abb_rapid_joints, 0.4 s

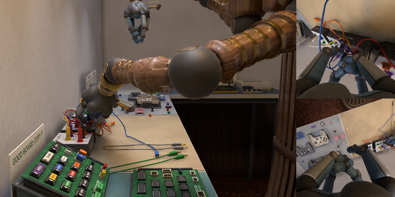R joints 87 109 -77 106 121 -97 -2, 521 -498 366, -7 14 -99, 90 44 0, 0, tips 0 20 148, 20 0 179, 0 -24 107, -20 0 179. L joints 40 76 -98 110 59 -42 26, 720 -69 84, 39 -62 -68, -44 52 -73, 0, tips 0 -20 150, 19 -1 179, 0 24 108, -20 0 179. Torso joints 300. Base. Camera 581 1174 383, -6 -98 -18, -100 6 0
T_ROB_R: MoveAbsJ [86.9,109.3,-76.7,106.1,121.0,-96.9,-2.1], vmax, fine, tool0;
T_ROB_R: g_MoveTo 0.0;
T_ROB_R: Set_thumb [0.0,20.2,148.0];
T_ROB_R: Set_index [19.9,-0.4,179.0];
T_ROB_R: Set_middle [0.0,-24.3,106.9];
T_ROB_R: Set_ring [-19.9,0.0,178.6];
T_ROB_L: MoveAbsJ [39.8,75.6,-98.4,109.8,58.8,-41.7,25.9], vmax, fine, tool0;
T_ROB_L: g_MoveTo 0.0;
T_ROB_L: Set_thumb [0.0,-19.6,150.1];
T_ROB_L: Set_index [19.4,-1.1,179.0];
T_ROB_L: Set_middle [0.0,23.8,107.7];
T_ROB_L: Set_ring [-19.7,-0.1,178.9];
Set_torso [300.4];
Set_base [0.0,0.0,0.0];

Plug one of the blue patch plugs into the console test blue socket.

T_ROB_R: Set_thumb [0.0,26.2,143.1];
T_ROB_R: Set_index [19.6,0.0,179.0];
T_ROB_R: Set_middle [0.0,-25.9,112.9];
T_ROB_R: Set_ring [-20.1,0.6,179.1];
T_ROB_L: MoveAbsJ [33.3,82.5,-96.3,107.1,66.4,-52.5,28.8], vmax, fine, tool0;
T_ROB_L: Set_thumb [0.0,-25.6,141.1];
T_ROB_L: Set_index [20.3,-0.1,178.9];
T_ROB_L: Set_middle [0.0,25.6,112.9];
T_ROB_L: Set_ring [-19.6,0.0,178.9];
